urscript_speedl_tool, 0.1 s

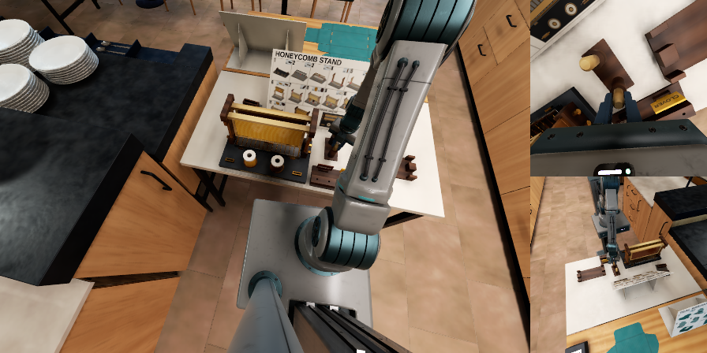R 305 711 462, 1 100 0, 77 0 -64, 17. Base. Head 8 66. Camera 1599, 0 91 41, 100 0 0

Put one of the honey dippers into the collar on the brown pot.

speedl(in_tool([0.001, 0.000, -0.060, 0.00, 0.00, 0.00]), a=5)
rq_move(234)
set_base([0.000, 0.000, 0.00])
set_head([0.00, 0.00])
